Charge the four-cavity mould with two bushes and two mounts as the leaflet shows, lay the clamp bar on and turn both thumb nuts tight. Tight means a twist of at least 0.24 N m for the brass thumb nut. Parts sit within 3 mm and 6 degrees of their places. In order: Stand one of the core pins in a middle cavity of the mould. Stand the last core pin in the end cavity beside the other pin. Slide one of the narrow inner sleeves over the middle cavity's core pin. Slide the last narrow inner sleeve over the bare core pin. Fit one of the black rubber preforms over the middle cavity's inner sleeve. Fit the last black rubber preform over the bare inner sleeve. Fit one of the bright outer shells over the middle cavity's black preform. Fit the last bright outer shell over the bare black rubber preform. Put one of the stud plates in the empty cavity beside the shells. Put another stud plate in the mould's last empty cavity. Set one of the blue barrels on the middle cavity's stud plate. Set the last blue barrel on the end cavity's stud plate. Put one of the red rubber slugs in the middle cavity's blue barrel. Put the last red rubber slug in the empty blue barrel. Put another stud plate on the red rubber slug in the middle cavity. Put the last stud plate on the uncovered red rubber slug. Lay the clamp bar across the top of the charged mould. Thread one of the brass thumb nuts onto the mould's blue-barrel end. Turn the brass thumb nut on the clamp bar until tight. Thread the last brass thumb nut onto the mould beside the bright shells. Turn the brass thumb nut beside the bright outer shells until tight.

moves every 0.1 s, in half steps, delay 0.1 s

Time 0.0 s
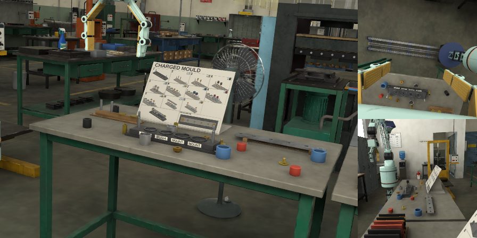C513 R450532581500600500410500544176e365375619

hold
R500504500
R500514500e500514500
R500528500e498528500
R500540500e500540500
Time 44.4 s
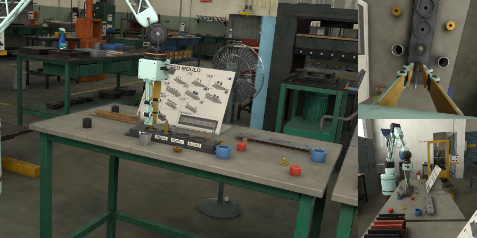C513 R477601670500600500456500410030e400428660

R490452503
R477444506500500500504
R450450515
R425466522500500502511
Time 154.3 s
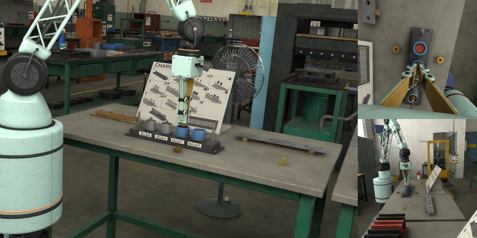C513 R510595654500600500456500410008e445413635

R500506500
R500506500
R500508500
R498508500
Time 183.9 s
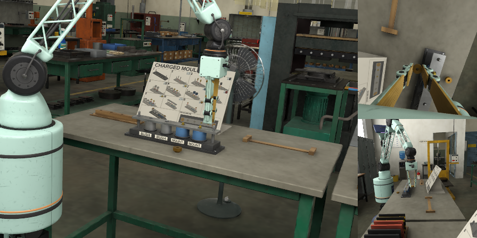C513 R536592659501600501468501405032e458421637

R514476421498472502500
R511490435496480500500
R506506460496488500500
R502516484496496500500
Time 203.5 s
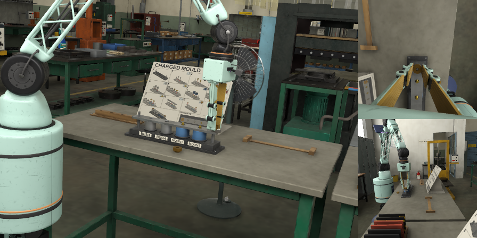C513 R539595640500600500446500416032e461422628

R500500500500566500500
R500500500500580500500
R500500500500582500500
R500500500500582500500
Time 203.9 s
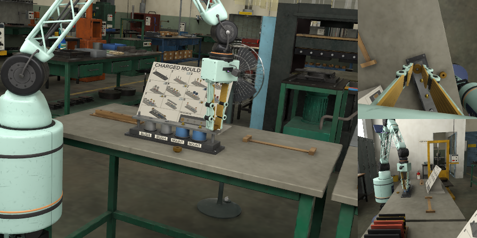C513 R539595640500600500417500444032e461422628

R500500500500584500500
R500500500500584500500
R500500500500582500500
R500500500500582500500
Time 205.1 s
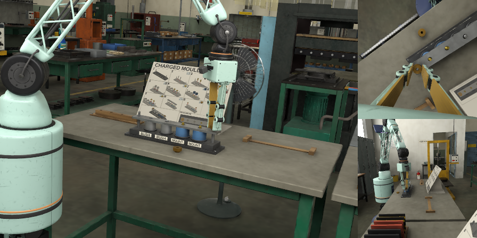C513 R539595640500600500470500595032e461422628

R500500500500582500500
R500500500500582500500
R500500500500582500500
R500500500500584500500
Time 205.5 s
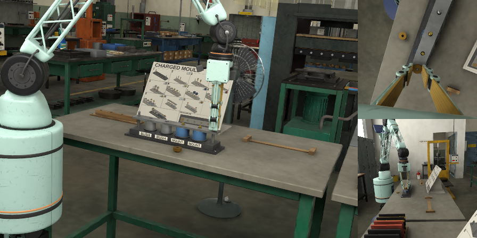C513 R539595640500600500530500595032e461422628

R500500500500582500500
R500500500500582500500
R500500500500584500500
R500500500500584500500
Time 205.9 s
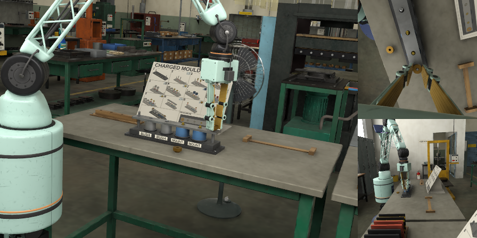C513 R539595640500600500580500560032e461422628

R500500500502582500500
R500500500500582500500
R500500500500582500500
R500500500500582500500
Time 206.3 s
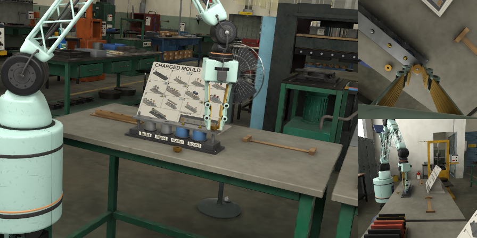C513 R539595640500600500600500502032e461422628

R500500500502582500500
R500500500500584500500
R500500500500576500515
R500500500500544500511
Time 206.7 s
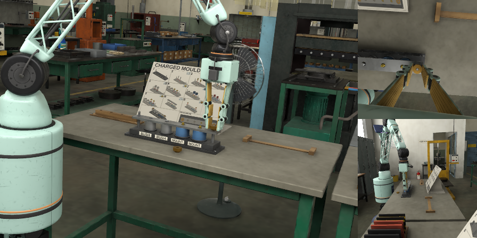C513 R539595640500600500583500444032e461422628

hold
R500500500500500500500
hold
hold
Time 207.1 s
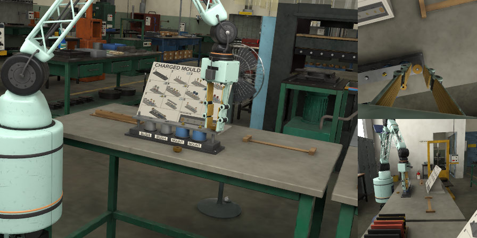C513 R539595640500600500570500428043e461422628

R500500500500492500500
R500500500500462500500
R500500500500432500500
R500500500500420500500
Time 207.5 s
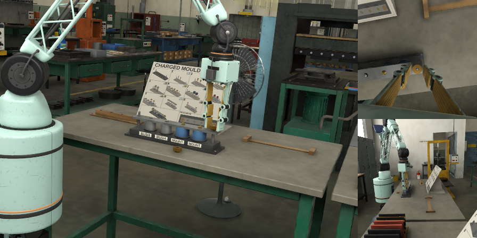C513 R539595640500600500578500437043e461422628

R500500500500418500500
R500500500500418500500
R500500500500418500500
R500500500500418500500
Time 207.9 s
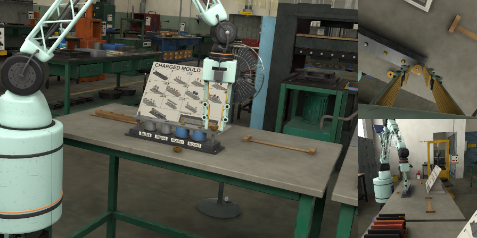C513 R539595640500600500600500493043e461422628

R500500500500416500500
R500500500500418500500
R500500500500418500500
R500500500500418500500
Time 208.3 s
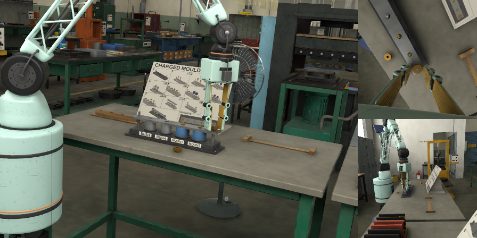C513 R539595640500600500585500552043e461422628

R500500500500418500500
R500500500500418500500
R500500500500418500500
R500500500500418500500
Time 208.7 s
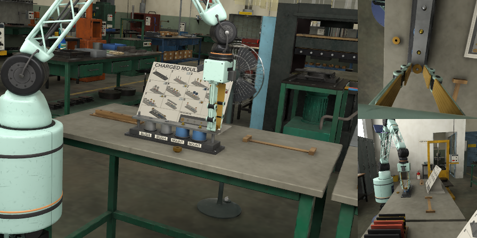C513 R539595640501600500539500592043e461422628

R500500500500418500500
R500500500500418500500
R500500500500418500500
R500500500498418500500
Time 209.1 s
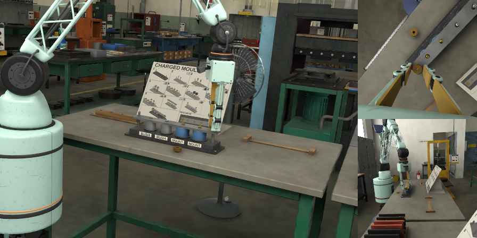C513 R539595640500600501479500598043e461422628

R500500500498418500500
R500500500500418500500
R500500500500416500500
R500500500500418500500
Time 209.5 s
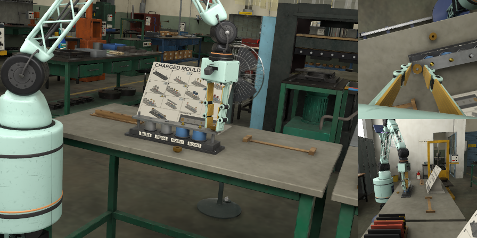C513 R539595640500600500426500567043e461422628

R500500500500418500500
R500500498500418500500
R500500500500418500500
R500500500500418500500
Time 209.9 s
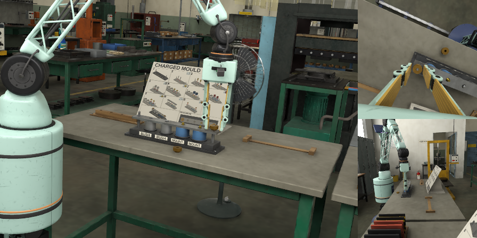C513 R539595640500600500401500512043e461422628

R500500500500418500500
R500500500500418500500
R500500500500418500500
R500500500500418500500
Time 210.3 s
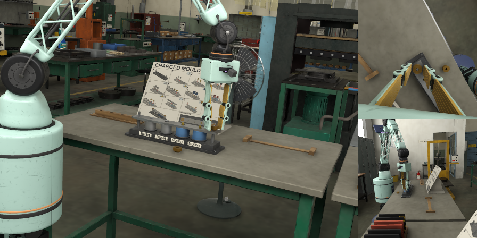C513 R539595640500600500412500452043e461422628

R500500500500428500500
R500500500500458500500
hold
hold
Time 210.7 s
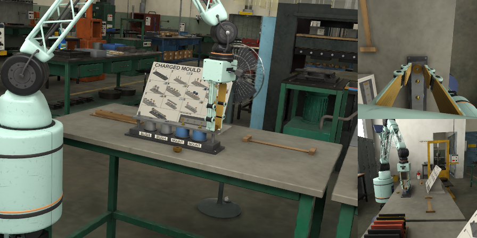C513 R539595640500600500445500416043e461422628

R500500500500502500480
hold
R500500500500500500500
hold
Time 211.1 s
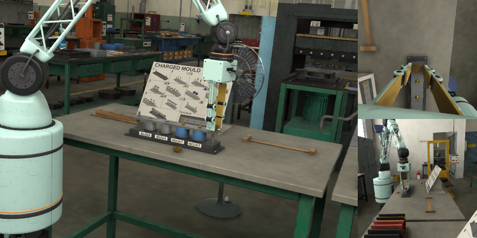C513 R539595640500600500445500416038e461422628

hold
hold
hold
R500500500500524500500
R500500500500558500500
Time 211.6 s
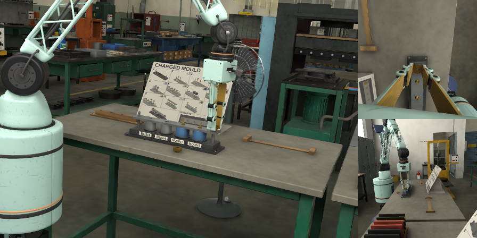C513 R539595640500600500445500416032e461422628

R500500500500578500500
R500500500500584500500
R500500500500584500500
R500500500500582500500
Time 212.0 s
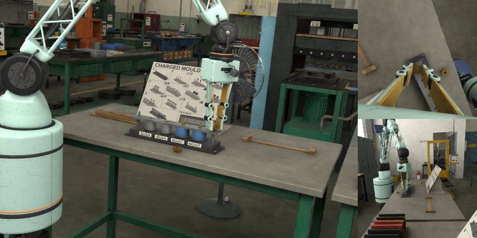C513 R539595640500600500411500454032e461422628

R500500500500582500500
R500500500500582500500
R500500500500582500500
R500500500500582500500
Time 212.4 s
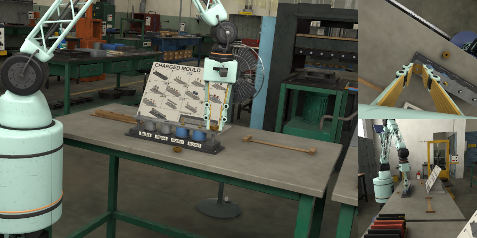C513 R539595640500600500401500514032e461422628

R500500500500582500500
R500500500500584500500
R500500500500584500500
R500500500500582500500
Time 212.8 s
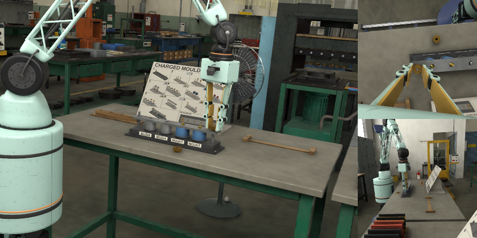C513 R539595640500600500427500569032e461422628

R500500500500582500500
R500500500500582500500
R502500500500582500500
R502500500500582500500
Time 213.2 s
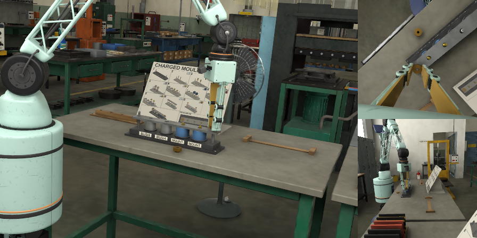C513 R539595640500600500481500598032e461422628

R502500500500584500500
R500500500500584500500
R500500500500582500500
R500500500500582500500
